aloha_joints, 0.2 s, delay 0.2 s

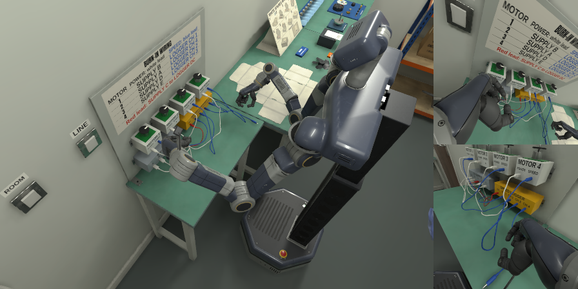R joints -6 19 37 86 36 -99 -40, 457 -190 102, -22 45 -86, 89 45 1, 8, tips 17 30 107, 18 64 108, 6 44 74, -10 40 66, -21 39 60. L joints 49 45 -9 92 67 -105 39, 498 314 370, 9 -87 -49, -94 -24 26, 11, tips 17 -29 106, 17 -65 108, 7 -44 74, -10 -40 66, -22 -39 60. Torso joints 667. Base. Camera 72 810 1216, 28 -51 -81, -86 -51 2
[0.855, 0.778, -0.157, 1.606, 1.168, -1.832, 0.687, 0.11, 0.017, -0.029, 0.106, 0.017, -0.065, 0.108, 0.007, -0.044, 0.074, -0.010, -0.040, 0.066, -0.022, -0.039, 0.060, -0.099, 0.328, 0.644, 1.496, 0.630, -1.727, -0.697, 0.09, 0.017, 0.030, 0.107, 0.018, 0.064, 0.108, 0.006, 0.044, 0.074, -0.010, 0.040, 0.066, -0.021, 0.039, 0.060, 0.667, 0.000, 0.000, 0.000]

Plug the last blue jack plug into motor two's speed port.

[0.855, 0.778, -0.157, 1.606, 1.169, -1.833, 0.687, 0.11, 0.017, -0.029, 0.106, 0.017, -0.065, 0.108, 0.007, -0.044, 0.073, -0.010, -0.040, 0.065, -0.021, -0.039, 0.060, 0.077, 0.469, 0.488, 1.150, 0.517, -1.946, -1.220, 0.09, 0.017, 0.030, 0.107, 0.018, 0.065, 0.108, 0.006, 0.044, 0.074, -0.010, 0.040, 0.065, -0.021, 0.039, 0.060, 0.668, 0.000, 0.000, 0.000]
